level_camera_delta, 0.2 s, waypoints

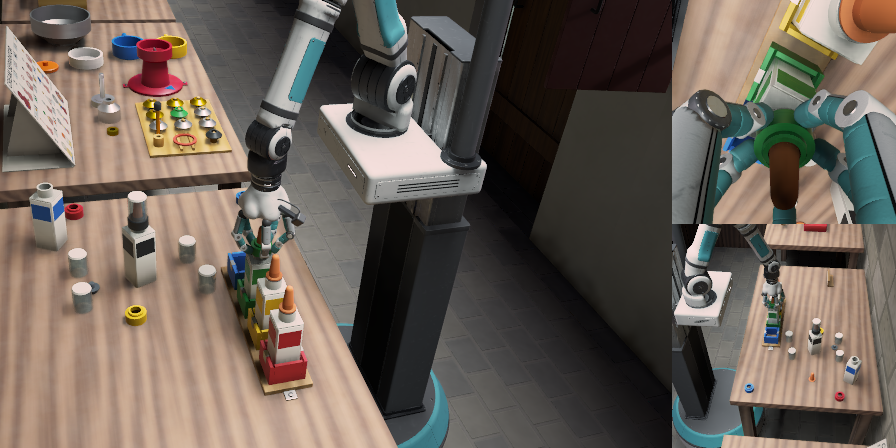R -53 913 1230, 0 100 0, -99 0 12, 38, tips 0 -26 146, 25 -9 145, 17 22 146, -15 22 146, -25 -8 146. Base. Camera 1093, 6 56 82, 99 -11 0

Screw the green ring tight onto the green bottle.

R500502500500552500485t500515493i482507491m487484490r513483490l521506490 B500500500
